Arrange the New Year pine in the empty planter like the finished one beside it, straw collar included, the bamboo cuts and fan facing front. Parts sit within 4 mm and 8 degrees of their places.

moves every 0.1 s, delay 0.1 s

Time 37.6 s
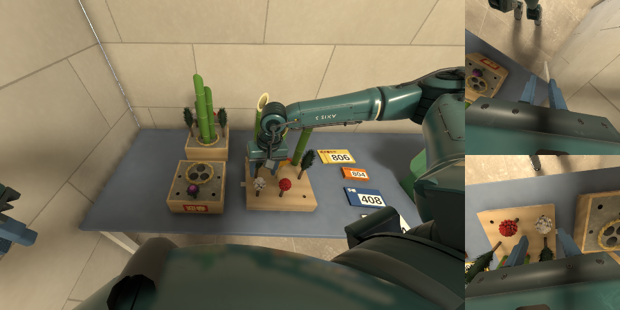C546 R524615340500600500400500491059e594538321 L411577274500600500407500463024e366533215 E478546

R498523498
R499525499500500500497
R500524499
R500519500500500500497
R500514500
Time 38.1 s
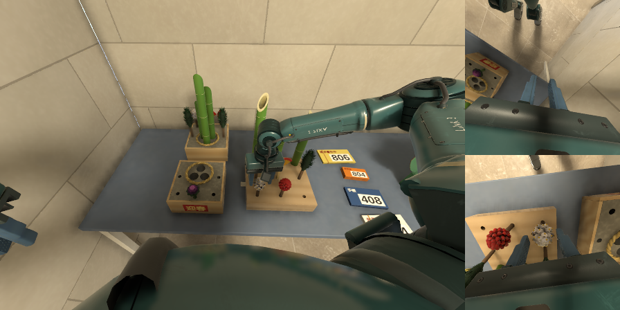C546 R524627339501600500400500491051e591542322 L411577274500600500407500463024e366533215 E478546

R500511500
hold
R500502500
R500500500
R500500500500500500497
hold
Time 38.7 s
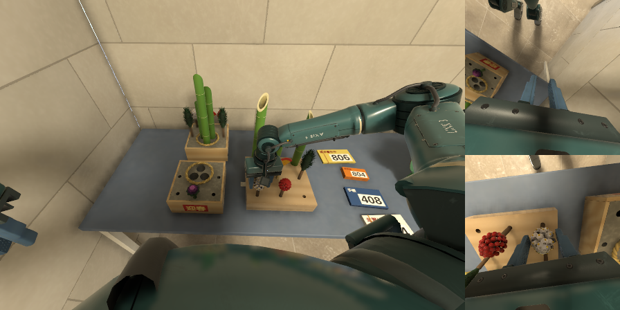C546 R524631339500600500400500491051e590545323 L411577274500600500407500463024e366533215 E478546

R500500500500500500497
hold
R500500500500500500497
hold
R500500500500500500497
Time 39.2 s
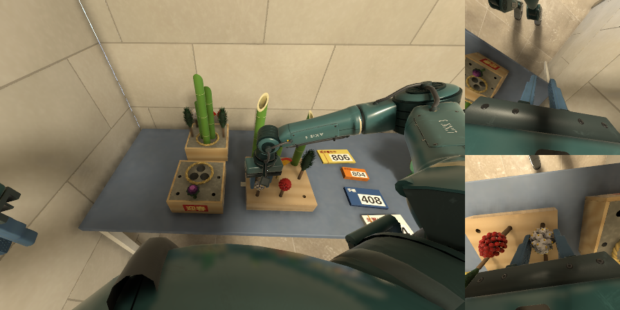C546 R524631339500600500400500491043e590545323 L411577274500600500407500463024e366533215 E478546

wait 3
R500490500
R500479500
R500471500
R498470499
R484475498e491488507
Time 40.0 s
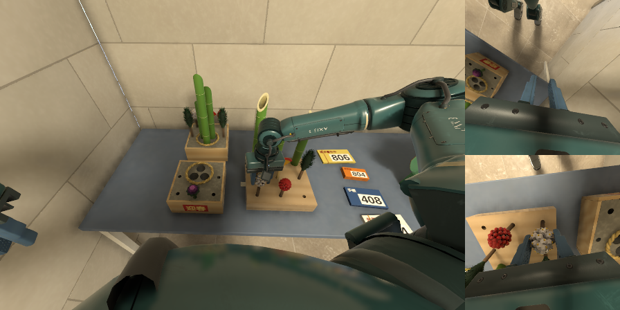C546 R524624339500600500400500491043e592542322 L411577274500600500407500463024e366533215 E478546

R468480497500501500500e476490514
R458483496e466493518
R454483495e460494518
R453484495500501500500e458493516
R453487495
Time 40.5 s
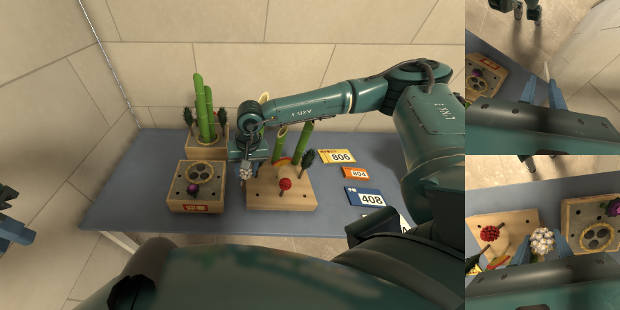C546 R507611337500600500400500492043e579537328 L411576274500600500407500463024e366533215 E478546

R455490495500501500500
R458493496
R468500496
R480503498
R491503500
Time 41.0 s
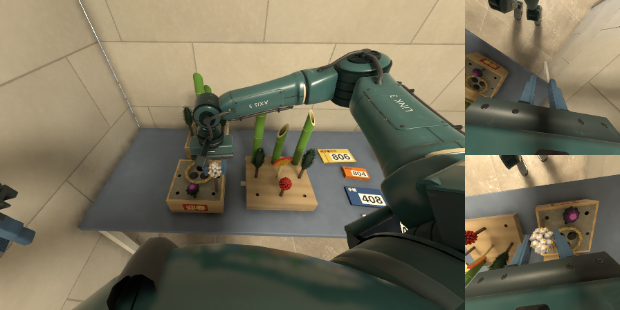C546 R484607335501600500400500493043e558535334 L411575274500600500407500463024e366533215 E478546

hold
hold
hold
hold
R500505501501500500500
R500510502
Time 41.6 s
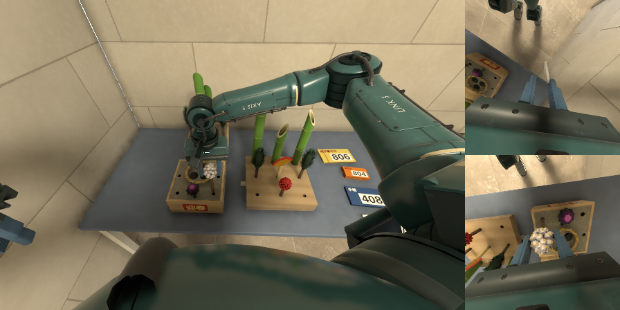C546 R482607334500600500400500493043e555535334 L411576274500600500407500463024e366533215 E478546

R500512501
R500511500
R500513500
R500516500
R499519500
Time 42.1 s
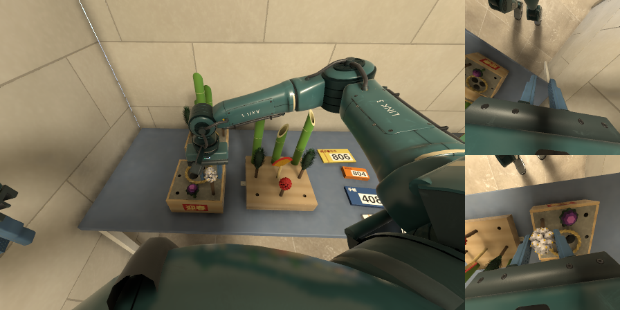C546 R482613335500600501400500493043e555538334 L411576274500600500407500463024e366533215 E478546

R499521500
R500517500
R500511500
R500506500
R501504500500500500496
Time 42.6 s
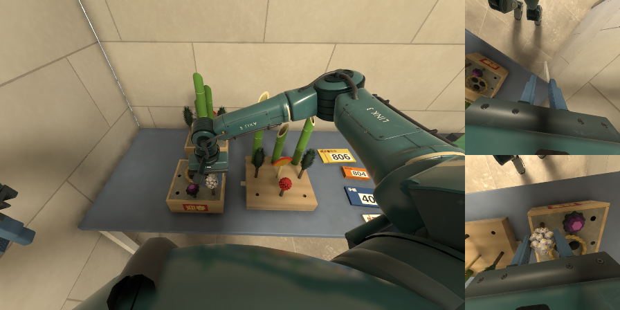C546 R482622335500600501400500493043e553543334 L411575274500600500407500463024e366533215 E478546

R501504500500500500508
hold
hold
hold
R501503500499501499510
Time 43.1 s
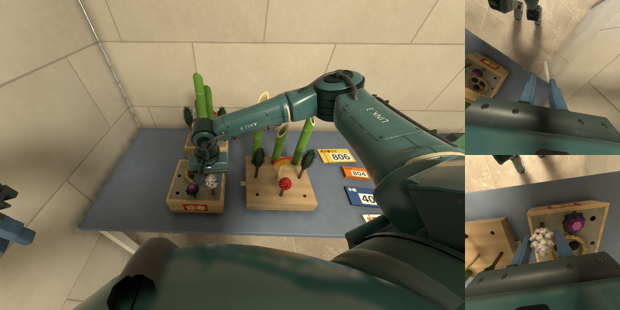C546 R482622335500600501400500493043e553543334 L411576274500600500407500463024e366533215 E478546

hold
R500500500500500500500
hold
R500494500500500500516
R499485500
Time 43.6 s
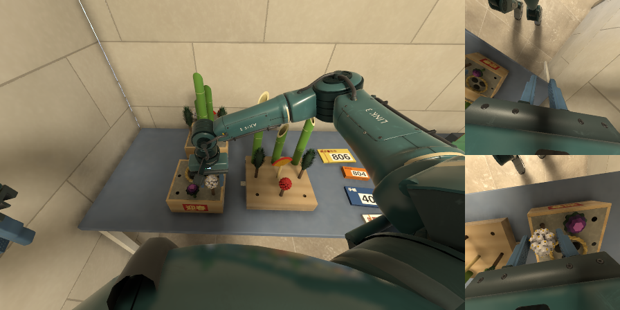C546 R482623335500600501400500494053e553544334 L411575274500600500407500463024e366533215 E478546

R499474500
R500467500e504481500
R509466501501499500500e512478499
R522471501501497501500
R537481501500495501497
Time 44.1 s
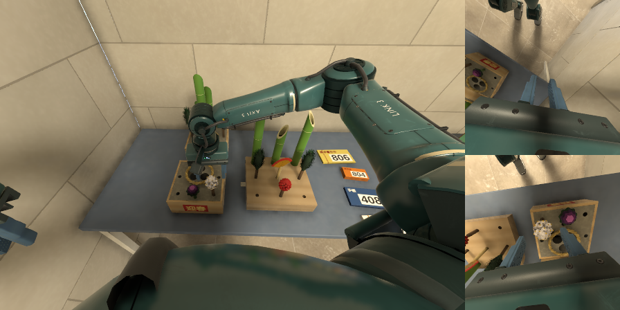C546 R483611335500600501400500493069e556537334 L411577274500600500407500463024e366533215 E478546

R546491503500494500500
R550500502500494499500
R550505502499493499500
R550508502499493500500
R550511502500494500497
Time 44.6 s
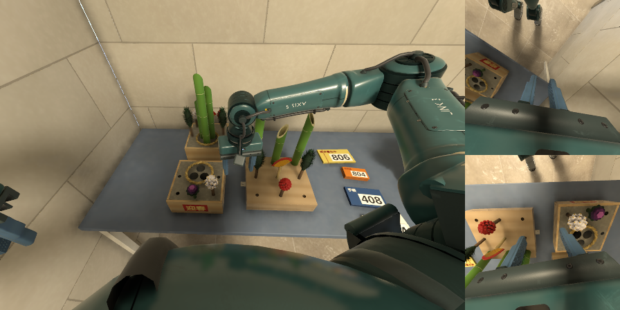C546 R507606336499600501402500482066e580535328 L411576274500600500407500463024e366533215 E478546

R550511502500494500500e542504474
R550510503500493499497e540502472
R548508503500494499500
R545507502499494499500
R537506502499496500500
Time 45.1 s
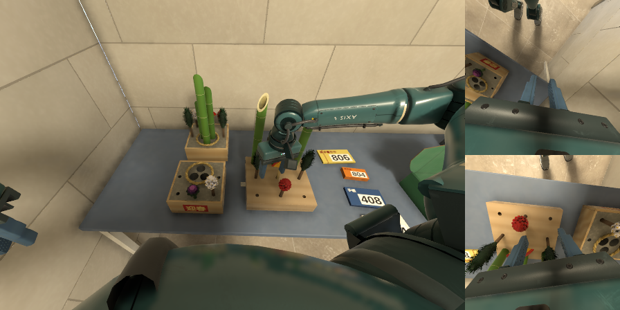C546 R534612337499600501404500470060e603538313 L411577274500600500407500463024e366533215 E478546

R526506502500498500500
R515505501
hold
hold
hold
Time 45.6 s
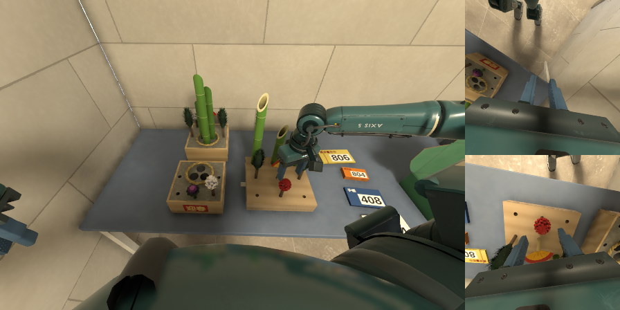C546 R546614338499600500406500467060e611539304 L411577274500600500407500463024e366533215 E478546

hold
hold
R500508501500499500500
R500518501500499499497
R501525500
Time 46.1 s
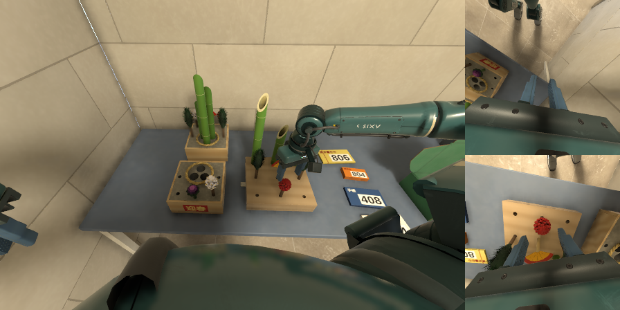C546 R546617338500600500406500466060e611539305 L411577274500600500407500463024e366533215 E478546

R500527500500500500497
R500525500
R500520500500500500497
R500516500
R500511500
